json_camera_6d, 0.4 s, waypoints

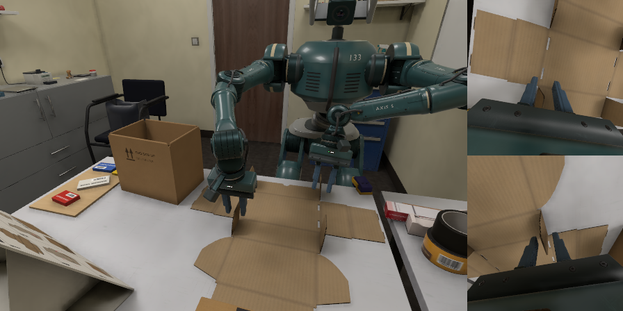R 6 141 672, 9 79 60, -96 -10 28, 30. L 259 92 752, -18 97 15, -95 -21 23, 30. Base. Camera 478, -2 -90 -43
{"right": {"position": [0.006, 0.141, 0.672], "rotation": [-0.282, 0.601, -0.748, -0.955, -0.104, 0.277], "gripper": 0.030}, "left": {"position": [0.259, 0.092, 0.752], "rotation": [-0.261, 0.104, -0.960, -0.948, -0.214, 0.234], "gripper": 0.030}, "base": [0.000, 0.000, 0.000]}

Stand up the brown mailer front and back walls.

{"right": {"position": [0.006, 0.142, 0.672], "rotation": [-0.282, 0.599, -0.750, -0.955, -0.103, 0.276], "gripper": 0.030}, "left": {"position": [0.277, 0.068, 0.810], "rotation": [-0.267, -0.063, -0.962, -0.956, -0.106, 0.272], "gripper": 0.030}, "base": [0.000, 0.000, 0.000]}
